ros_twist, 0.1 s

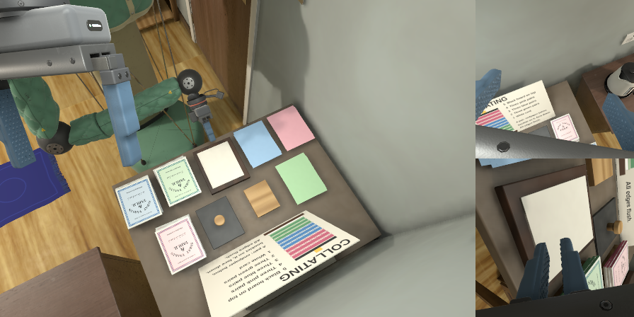R 524 54 869, 76 -18 -63, 61 -15 78, 14. L 760 -241 1591, 62 -38 -69, -67 -71 -21, 110. Base. Camera 946 -195 1859, -28 25 -93, 64 77 2

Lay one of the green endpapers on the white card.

right_twist: {linear: {x: -0.009, y: -0.027, z: 0.058}, angular: {x: 0.00, y: 0.00, z: 0.00}}
right_gripper: {position: 0.014}
left_twist: {linear: {x: -0.001, y: -0.007, z: 0.000}, angular: {x: 0.00, y: 0.00, z: 0.00}}
left_gripper: {position: 0.110}
cmd_vel: {linear: {x: 0.000, y: 0.000}, angular: {z: 0.00}}
